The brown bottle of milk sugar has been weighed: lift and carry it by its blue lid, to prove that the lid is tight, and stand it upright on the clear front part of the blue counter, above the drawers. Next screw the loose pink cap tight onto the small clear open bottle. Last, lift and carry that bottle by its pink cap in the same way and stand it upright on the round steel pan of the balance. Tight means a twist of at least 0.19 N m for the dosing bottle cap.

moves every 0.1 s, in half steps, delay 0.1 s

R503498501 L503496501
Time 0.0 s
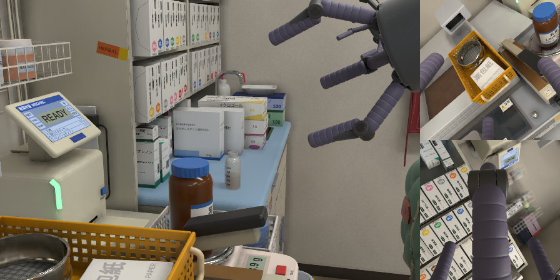C514 R597514578412536468535500406102e662437531 L526517370422543545552505585102e622443397

R494500489503498501500 L506502513501500497500
R482502470508492506500 L513510532506500492497
R461506446514486510500 L522520560510502484500
R444510421520480515500 L530528585514502479495
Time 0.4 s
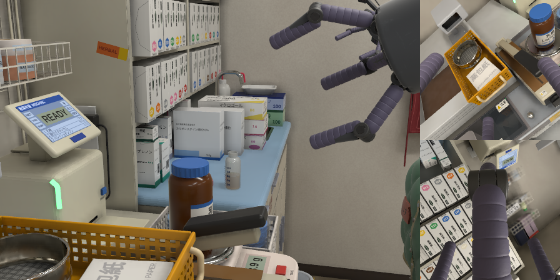C514 R595514575413535466537503407102e663437530 L528518373423545546552502585102e623442398

R432514404525476517500 L537536604516502473500
R427516396527472518500 L542540613518502471500
R424516390527472518500 L543540616518502471500
R421516389527472518500 L543542618520502470496
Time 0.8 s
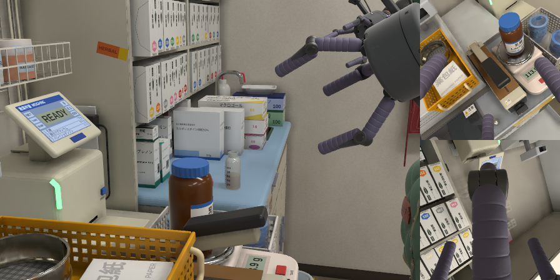C514 R582517559415532459549520415102e668438529 L533525390431551551552485584097e628440403

R423516389528472520500 L542542621520504470500
R423516389528472520500 L542542621519504468500
R423516389528472520500 L542540619519504468500
R423516389528472520500 L543540618519502468496
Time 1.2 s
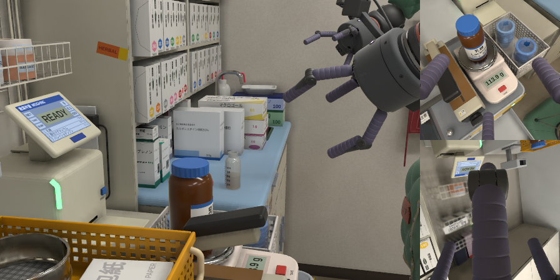C514 R568520540419531450559539429102e672441536 L540532411442557559549467581093e632440406

R421516389528472520500 L543540618520502470500
R423516389528472520500 L543542618520502470500
R421516389528472520500 L542542619520502470500
R421516389528472520500 L541542617519502468496
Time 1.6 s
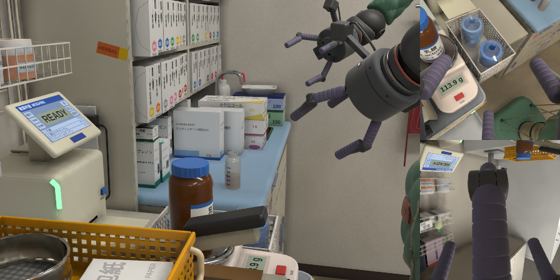C514 R554523521425531442564556448102e665445546 L547540432453559566542450575089e634440405

R423518389528470520500 L542540615520504470500
R423518389528472520500 L541538611520504470500e468520487
R423518389528472520500 L536530596517502475500e470524493
R421516389528472520500 L529524575513502481500
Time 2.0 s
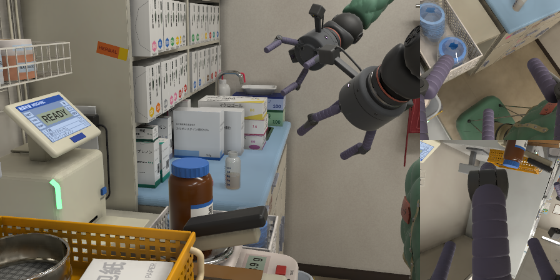C514 R541527502432533435564571469102e649448550 L553547451465559573532435568085e630442402

R421516389528472520500 L520514548509500489500
R421516389528472520500
R421518389528472520500
R421518389528472520500
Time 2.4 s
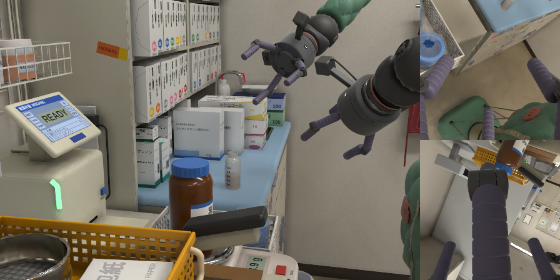C514 R527530483440537430559581493102e631452546 L556550459469558576528429565085e627445402

R421518389528472520500
R422518391528472520500
R424524390528472520500
R426530392528472520500
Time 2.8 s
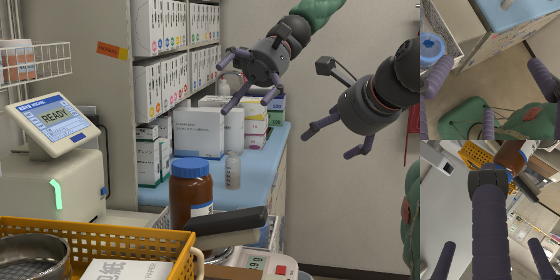C514 R513534464448543427548586516102e613457538 L556550459469557576528429565085e627445402

R429538395528472520500
R434542397528472520500
R446542413525476517500
R459536434519482513500
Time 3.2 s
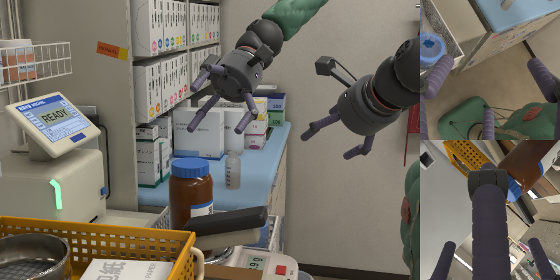C514 R501541446455550426534586538102e597463526 L556550459469557576528429565085e627445402

R476524459511488509500
R487512481
hold
hold
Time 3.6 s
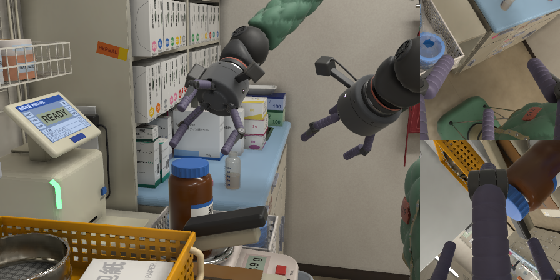C514 R496546439458553427527585546102e589468519 L556550459469557576528429565085e627445402

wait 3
R503496503
R506492504 L503494503
hold
hold
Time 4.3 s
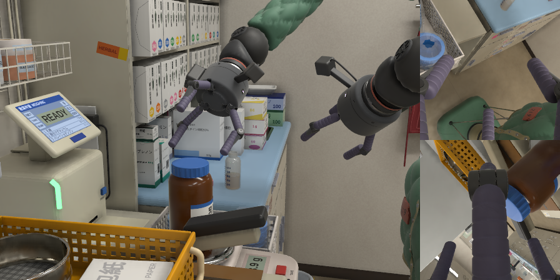C514 R496546439458553427527585546102e589468519 L556550459469557576528429565085e627445402

hold
hold
R509504489501500502500
R513510477
R509518463
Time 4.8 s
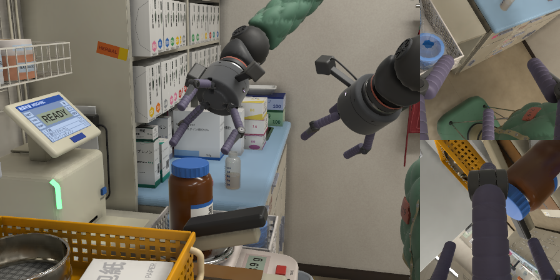C514 R496546438458553427527585546102e589468519 L556550459469557576528429565085e627445402

R498524461
R487524462
R486520469
R489512480
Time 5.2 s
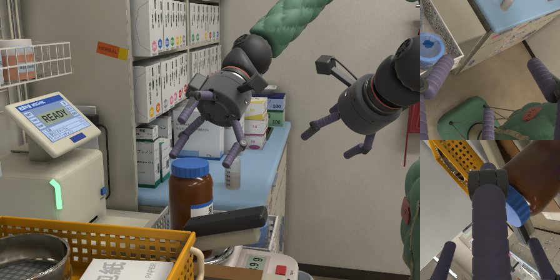C514 R496550432457553427526585546102e587472514 L556550459469557576528429565085e627445402

hold
hold
R503496501498500501460
R503496501500500500460
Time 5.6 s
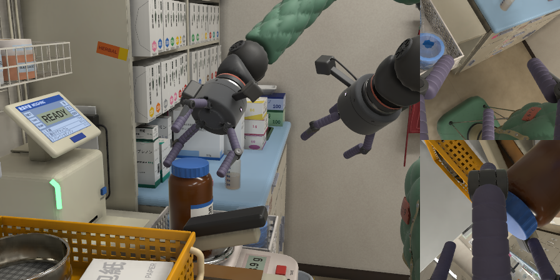C514 R495552429457553427526585546102e585474512 L556550459469557576528429565085e627445402

R503496503500500500460
R503496503500500500460
R504496501500500500460
R503496501500500500460
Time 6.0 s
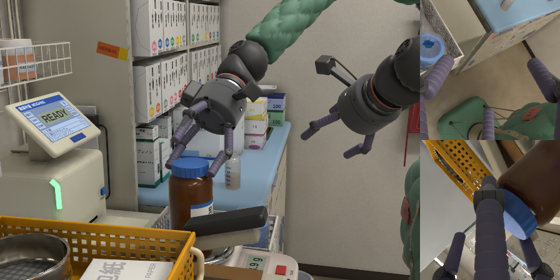C514 R495552429457553427526585546069e585474512 L556550459469557576528429565085e627445402

R503496501500500500460
R503496501500500500460
hold
hold
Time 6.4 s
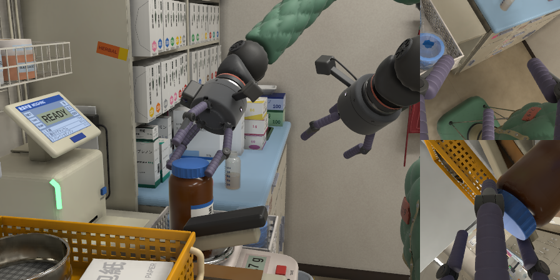C514 R495552429457553427527585546068e585474512 L556550459469557576528429565085e627445402

hold
hold
hold
hold
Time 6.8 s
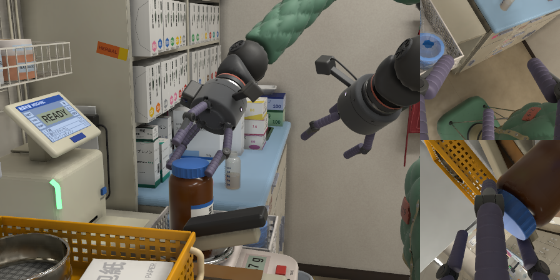C514 R495552429458553427527585546068e585474512 L556550459469557576528429565085e627445402

hold
hold
hold
hold
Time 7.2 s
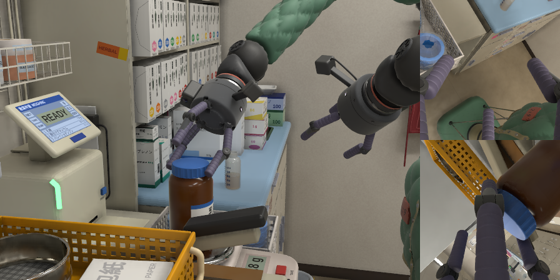C514 R495552429458553427527585546068e585474512 L556550459469557576528429565085e627445402

hold
hold
hold
hold
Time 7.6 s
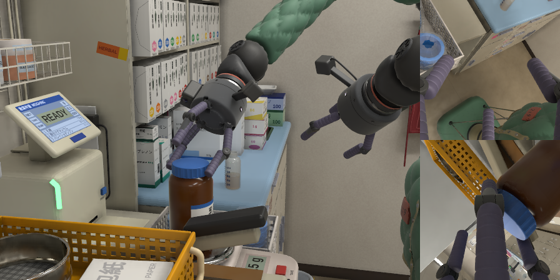C514 R495552429458553427527585546068e585474512 L556550459469557576528429565085e627445402

hold
hold
hold
hold
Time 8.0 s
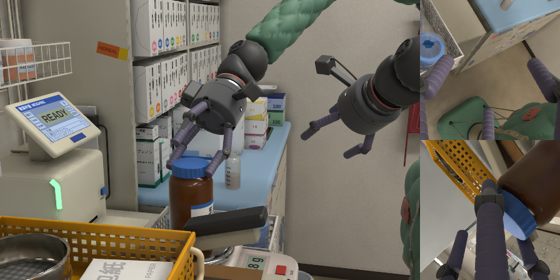C514 R495552429458553427527585546068e585474512 L556550459469557576528429565085e627445402

hold
hold
hold
hold
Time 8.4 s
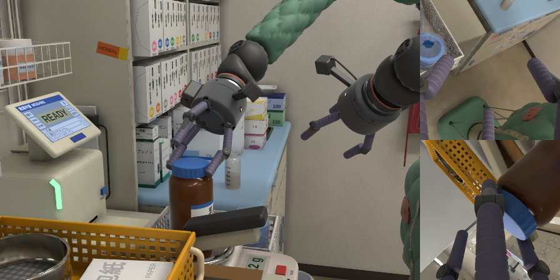C514 R495552429458553427527585546068e585474512 L556550459469557576528429565085e627445402

hold
hold
hold
hold
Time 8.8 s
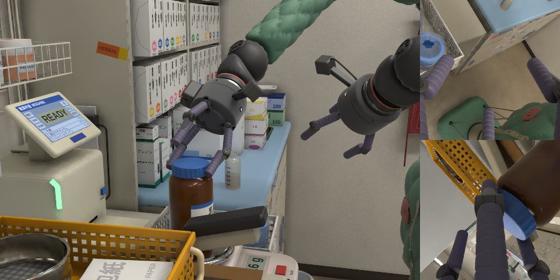C514 R495552429458553427527585546068e585474512 L556550459469557576528429565085e627445402

hold
hold
hold
hold
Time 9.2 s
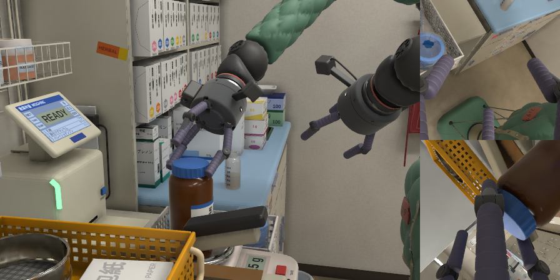C514 R495552429458553427527585546068e585474512 L556550459469557576528429565085e627445402

hold
hold
hold
hold
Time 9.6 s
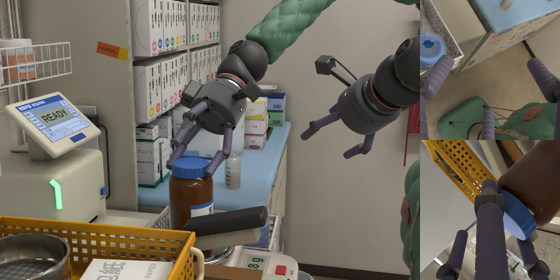C514 R495552429458553427527585546068e585474512 L556550459469557576528429565085e627445402

hold
hold
hold
hold
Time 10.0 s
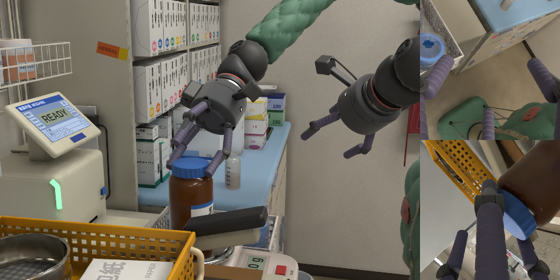C514 R495552429458553427527585546068e585474512 L556550459469557576528429565085e627445402

hold
hold
hold
hold
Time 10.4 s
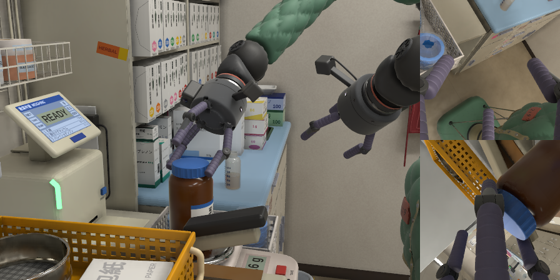C514 R495552429458553427527585546068e585474512 L556550459469557576528429565085e627445402

R503494503
R503482503
R503466503
R503448501
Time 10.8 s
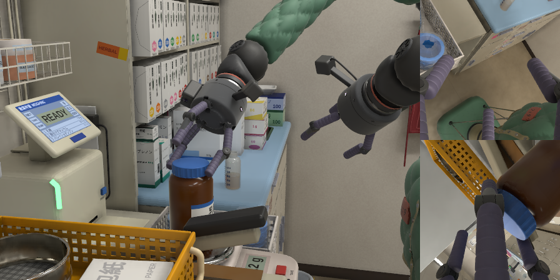C514 R495551429458553427527585546068e585473512 L556550459469557576528429565085e627445402

R504438501
R504440501
R503452501
R503470503 L503498503
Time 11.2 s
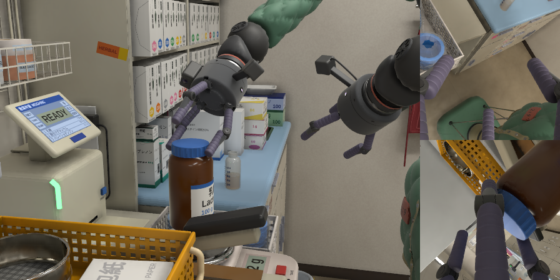C514 R495542429457553427527585546068e588468513 L556550459469557576528429565085e627445402

hold
hold
L503496501
R503496501
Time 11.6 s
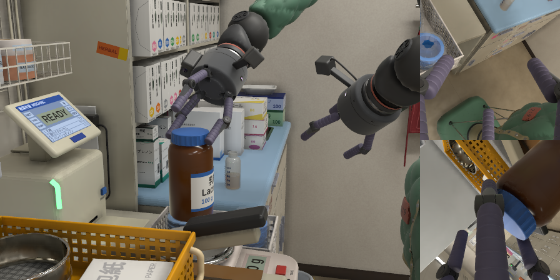C514 R495539429458553427527585546068e588467513 L556550459469557576528429565085e627445402

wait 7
R506496525498506501500
R511498551498510501500
R518498587500516500500
R524500610500518500500
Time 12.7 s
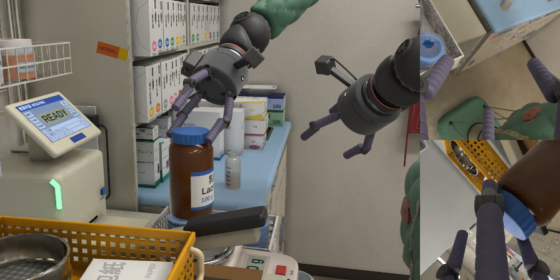C514 R495539432455553428528585545068e590466515 L556550459469557576528429565085e627445402

R525500627500522500500
R525502633500524500500
R526502637500524500500e556478568
R527504639502524499500
